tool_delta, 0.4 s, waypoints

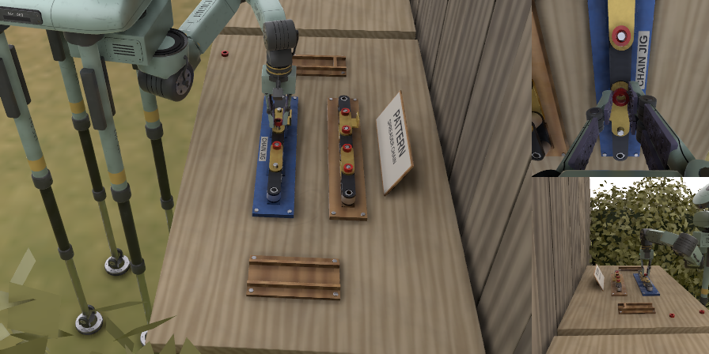R 27 1036 1341, 0 100 0, -100 0 6, 20. Base. Camera 1125, 0 68 73, 100 1 0

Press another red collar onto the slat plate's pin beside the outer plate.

R500500503500500500490 B500500500
